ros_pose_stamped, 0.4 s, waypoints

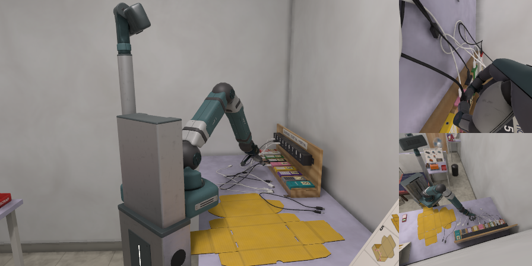R 728 92 79, 58 -42 -70, 61 79 4, 0, tips 18 37 106, 18 58 108, 7 45 62. Base. Camera -574 -739 580, 68 71 -20, 72 -70 -3
pose: {position: {x: 0.7284, y: 0.0923, z: 0.0791}, orientation: {x: 0.307, y: 0.869, z: -0.109, w: 0.372}}
gripper: {position: 0.0000}
thumb: {thumb_x: 0.0177, thumb_y: 0.0373, thumb_z: 0.1058}
index: {index_x: 0.0183, index_y: 0.0582, index_z: 0.1077}
middle: {middle_x: 0.0066, middle_y: 0.0453, middle_z: 0.0622}
base: {forward: 0.0000, left: 0.0000, turn_left: 0.000}

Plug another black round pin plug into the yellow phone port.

pose: {position: {x: 0.7306, y: 0.0907, z: 0.0756}, orientation: {x: 0.307, y: 0.869, z: -0.110, w: 0.372}}
thumb: {thumb_x: 0.0188, thumb_y: 0.0462, thumb_z: 0.1010}
index: {index_x: 0.0201, index_y: 0.0489, index_z: 0.1022}
middle: {middle_x: 0.0066, middle_y: 0.0448, middle_z: 0.0627}
